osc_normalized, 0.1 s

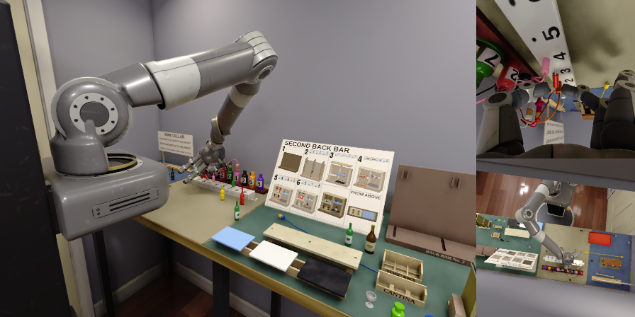R 618 333 923, 12 48 -87, -97 26 1, 20, tips 0 -23 158, 30 117 163, 0 20 160, -30 120 161. Base. Camera -106 -501 1275, 73 64 -25, 66 -75 1

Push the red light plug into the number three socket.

[0.000, 0.001, 0.010, -0.108, 0.024, 0.006, 0.68, 0.000, 0.000, 0.000, 0.000, 0.014, -0.017, 0.000, 0.000, 0.000, 0.000, 0.000, 0.000, 0.000, 0.000, 0.000]
